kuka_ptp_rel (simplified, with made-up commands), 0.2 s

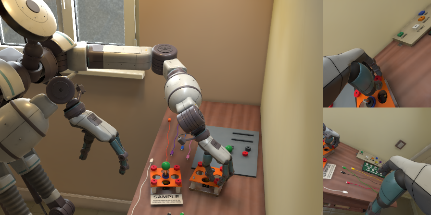R joints 82 65 -30 126 -113 98 -135, 618 -331 319, 0 0 -100, 100 0 0, 119, tips 21 -14 152, 30 130 154, 6 130 155. L joints 113 30 -99 88 53 -64 70, 874 52 75, 1 1 -100, -100 0 -1, 11, tips 23 -43 152, 35 -75 154, 8 -74 153. Torso joints 466. Base. Camera 1216 -1279 1059, -35 82 -45, 92 40 1

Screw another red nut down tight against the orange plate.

R: PTP_REL {A1 0.05, A2 -0.02, A3 0.00, A4 -0.05, A5 0.01, A6 0.02, A7 -0.04}
L: PTP_REL {A1 0.16, A2 1.76, A3 -0.22, A4 -1.34, A5 7.53, A6 9.17, A7 -18.23}
L: GRIP(0.0)
L: SET_thumb({thumb_x -1.1, thumb_y 5.9, thumb_z 2.6})
L: SET_index({index_x 0.1, index_y -2.8, index_z 1.4})
L: SET_middle({middle_x 0.2, middle_y -3.0, middle_z 1.2})
